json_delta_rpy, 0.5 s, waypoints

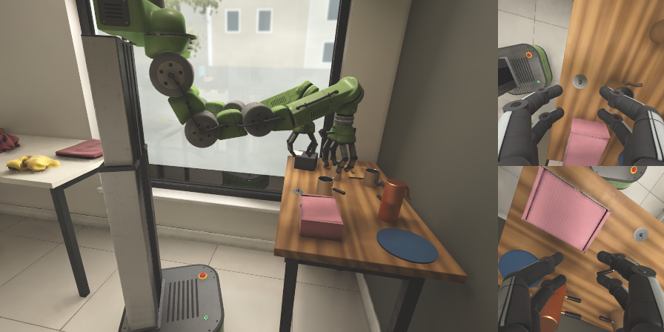R 622 -229 999, 0 0 -100, -15 99 0, 46, tips 19 -31 146, 18 31 147, -18 31 146, -18 -31 147. L 586 -5 979, 0 0 -100, 98 -20 0, 50, tips 18 33 147, 18 -34 147, -18 -33 147, -18 33 147. Base. Camera 122 -976 1308, 22 91 -35, 97 -22 3

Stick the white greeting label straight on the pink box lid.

{"right": {"position": {"x": -0.5, "y": -0.4, "z": 0.3}, "rotation": {"roll": 0.0, "pitch": -0.1, "yaw": 0.0}, "grip": 0.37, "thumb": {"thumb_x": 0.0, "thumb_y": -0.1, "thumb_z": 0.0}, "index": {"index_x": 0.0, "index_y": -0.1, "index_z": 0.1}, "middle": {"middle_x": 0.0, "middle_y": 0.1, "middle_z": -0.1}, "ring": {"ring_x": 0.0, "ring_y": 0.0, "ring_z": -0.1}}, "left": {"position": {"x": -1.3, "y": -0.7, "z": 0.0}, "rotation": {"roll": -0.1, "pitch": 0.0, "yaw": 0.0}, "thumb": {"thumb_x": 0.0, "thumb_y": 0.3, "thumb_z": 0.6}, "index": {"index_x": 0.0, "index_y": 0.3, "index_z": -0.1}, "middle": {"middle_x": 0.0, "middle_y": -0.3, "middle_z": 0.0}, "ring": {"ring_x": 0.0, "ring_y": 0.4, "ring_z": -0.1}}, "base": {"forward": -16.3, "left": 58.5, "turn_left": 16.8}}
